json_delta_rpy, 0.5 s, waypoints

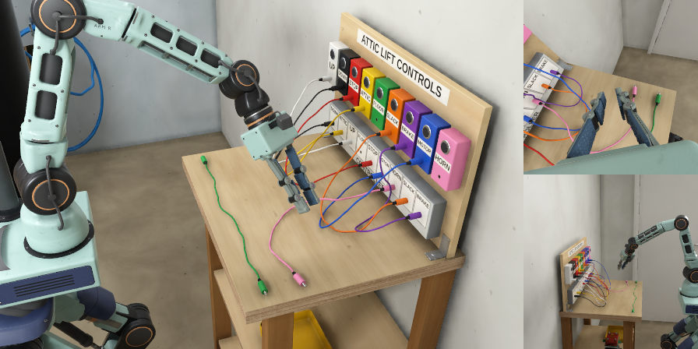R 536 -195 154, 34 -52 -79, -84 -54 -1, 25. Base. Camera 159 -1032 823, 27 79 -55, 95 -32 0

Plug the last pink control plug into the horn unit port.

{"arm": {"position": {"x": -42.2, "y": -53.0, "z": -97.3}, "rotation": {"roll": 0.0, "pitch": 0.3, "yaw": -17.4}}, "base": {"forward": 0.1, "left": 0.0, "turn_left": 0.0}}
